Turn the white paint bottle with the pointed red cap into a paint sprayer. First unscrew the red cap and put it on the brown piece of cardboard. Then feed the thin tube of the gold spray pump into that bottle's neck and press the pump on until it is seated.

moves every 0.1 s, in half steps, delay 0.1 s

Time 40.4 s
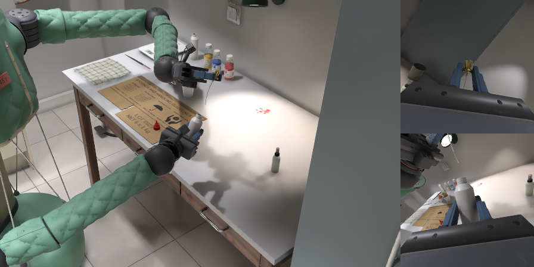C535 R497706546546511588586522453037e364728436 L511664553574475437434456440023e451686712

L482520491
L489514495
hold
hold
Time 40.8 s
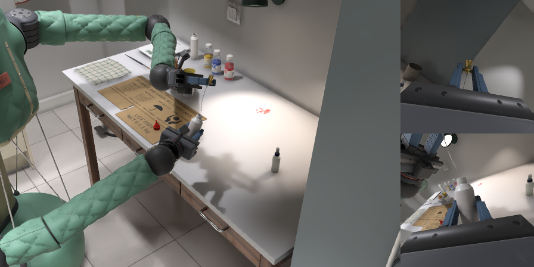C535 R497706546546511588585522453037e364728436 L508667551573472437433456440023e451689711

hold
hold
L497506495500502500500
L495514488
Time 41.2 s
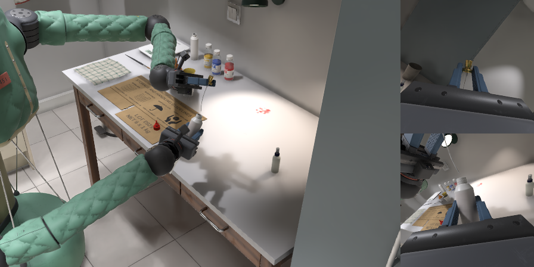C535 R497706546546511588585522453037e364728436 L508668551573473437432456441023e451690710

L494518492
L493522496
L490530497e499522489
L490538497
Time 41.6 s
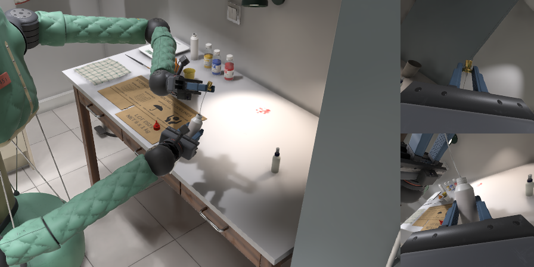C535 R497706546546511588586522453037e364727437 L507673549572473437432456441023e451694709

L488542497
L487544494
L486542492
L484538491
